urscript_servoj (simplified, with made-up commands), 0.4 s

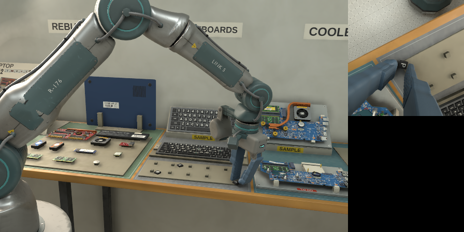R joints 35 37 88 8 57 -23, 539 -319 21, 4 12 -99, 28 95 12, 18. Torso joints 27. Base. Camera -217 -658 427, 77 58 -27, 60 -80 2
servoj([0.6092, 0.6446, 1.5386, 0.1418, 0.9949, -0.4038])
rq_move(203)
set_torso([0.027])
set_base([0.000, 0.000, 0.0000])

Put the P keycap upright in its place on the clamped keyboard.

servoj([0.6418, 0.6019, 1.6082, 0.2240, 0.9039, 0.0360])
